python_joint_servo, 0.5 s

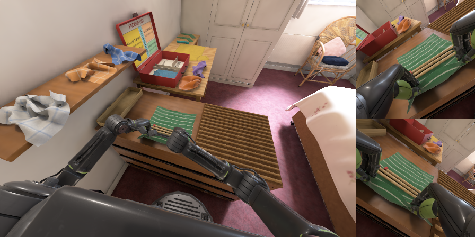R joints 34 1 -67 102 0 -95 74, 402 101 746, -1 14 -99, 100 -4 -2, 0, tips 14 39 125, 21 50 126, 4 48 126, -12 47 122, -28 49 109. L joints 0 40 -8 119 38 -71 19, 418 256 744, -4 -14 -99, -99 16 2, 0, tips 15 -41 125, 21 -52 126, 4 -48 126, -12 -47 122, -27 -49 109. Torso joints 350. Base. Head 12 50. Camera 96 18 1314, 63 13 -77, 21 -98 0
right.servo_j([0.592, 0.021, -1.174, 1.772, 0.000, -1.656, 1.293])
right.gripper.move(0.000)
right.move_thumb(0.014, 0.039, 0.125)
right.move_index(0.021, 0.050, 0.126)
right.move_middle(0.004, 0.048, 0.126)
right.move_ring(-0.012, 0.047, 0.122)
right.move_little(-0.028, 0.049, 0.109)
left.servo_j([0.008, 0.692, -0.134, 2.081, 0.670, -1.245, 0.327])
left.gripper.move(0.000)
left.move_thumb(0.015, -0.041, 0.125)
left.move_index(0.021, -0.052, 0.126)
left.move_middle(0.004, -0.048, 0.126)
left.move_ring(-0.012, -0.047, 0.122)
left.move_little(-0.027, -0.049, 0.109)
torso.move(0.350)
base.move(0.000, 0.000, 0.000)
head.move(0.208, 0.872)

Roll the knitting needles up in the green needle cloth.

right.servo_j([0.726, -0.019, -1.030, 1.546, 0.369, -1.669, 1.201])
right.move_thumb(0.016, 0.052, 0.122)
right.move_index(0.020, 0.043, 0.123)
right.move_middle(0.005, 0.044, 0.124)
right.move_little(-0.027, 0.048, 0.109)
left.servo_j([0.363, 0.632, -0.308, 1.816, 0.766, -1.574, 0.334])
left.move_thumb(0.016, -0.052, 0.122)
left.move_index(0.021, -0.044, 0.123)
left.move_middle(0.005, -0.045, 0.124)
left.move_ring(-0.012, -0.048, 0.122)
head.move(0.206, 0.872)
